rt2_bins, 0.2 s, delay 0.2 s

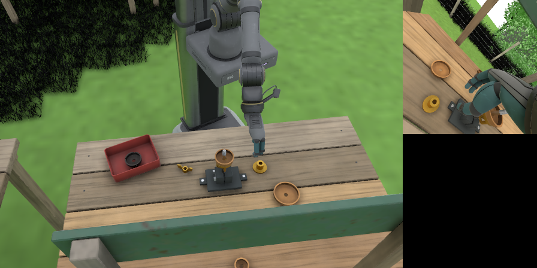R 559 -185 935, 0 0 -100, 91 -41 0, 33, tips 13 17 104, 20 62 105, 6 62 105. Camera 1015 -580 1740, -56 27 -78, 46 89 -3

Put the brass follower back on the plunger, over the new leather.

0 128 130 113 130 128 129 144 128 128 128 128 128 128 128 128 128
